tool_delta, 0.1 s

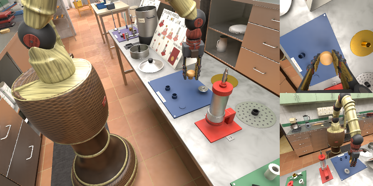R 197 510 695, 0 100 0, 100 0 -5, 43. Base. Camera 584, -9 65 76, 99 14 0

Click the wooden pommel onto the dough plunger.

R481504446501500500492 B500500500
